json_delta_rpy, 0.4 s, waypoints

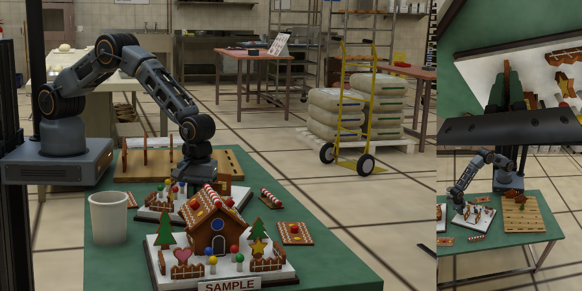R 499 -340 67, 1 0 -100, -96 28 -1, 7. Base. Camera 551 -1713 559, 0 97 -25, 100 0 1

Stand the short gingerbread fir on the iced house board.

{"arm": {"position": {"x": 0.0, "y": 0.0, "z": -1.5}, "grip": 0.20}, "base": {"forward": 0.8, "left": 0.0, "turn_left": -0.1}}
